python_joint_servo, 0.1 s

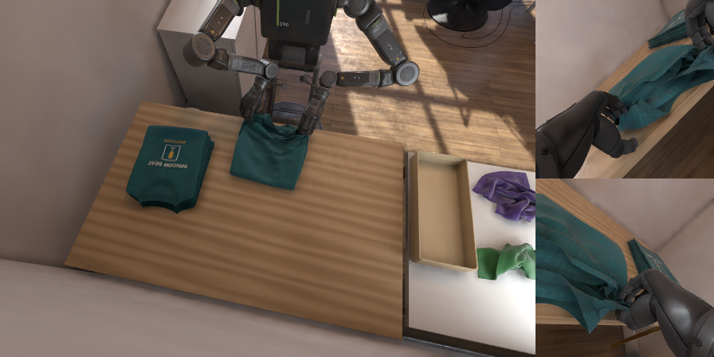R joints 89 17 -133 129 -152 104 -31, 356 -125 35, 24 -10 -97, 90 -36 26, 18, tips 15 30 124, 21 63 125, 4 63 125, -13 58 122, -28 60 110. L joints 36 52 -82 134 -16 -66 79, 362 114 36, 35 -11 -93, -89 26 -36, 50, tips 15 -14 124, 21 -79 125, 4 -79 125, -12 -80 122, -28 -81 109. Torso joints 310. Base. Camera 1080 109 1070, -39 -9 -92, -20 98 -1
right.servo_j([1.546, 0.300, -2.328, 2.258, -2.652, 1.817, -0.539])
right.gripper.move(0.018)
right.move_thumb(0.015, 0.030, 0.124)
right.move_index(0.021, 0.063, 0.125)
right.move_middle(0.004, 0.063, 0.125)
right.move_ring(-0.013, 0.058, 0.122)
right.move_little(-0.028, 0.060, 0.110)
left.servo_j([0.625, 0.910, -1.428, 2.334, -0.284, -1.156, 1.377])
left.gripper.move(0.050)
left.move_thumb(0.015, -0.014, 0.124)
left.move_index(0.021, -0.079, 0.125)
left.move_middle(0.004, -0.079, 0.125)
left.move_ring(-0.012, -0.080, 0.122)
left.move_little(-0.028, -0.081, 0.109)
torso.move(0.310)
base.move(0.000, 0.000, 0.000)

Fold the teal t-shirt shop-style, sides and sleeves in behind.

right.servo_j([1.539, 0.304, -2.316, 2.282, -2.630, 1.826, -0.530])
right.move_thumb(0.015, 0.029, 0.124)
right.move_index(0.021, 0.062, 0.125)
right.move_middle(0.004, 0.062, 0.125)
right.move_ring(-0.013, 0.056, 0.122)
right.move_little(-0.028, 0.059, 0.110)
left.servo_j([0.621, 0.914, -1.430, 2.364, -0.249, -1.190, 1.358])
left.move_index(0.021, -0.080, 0.125)
left.move_little(-0.028, -0.082, 0.109)
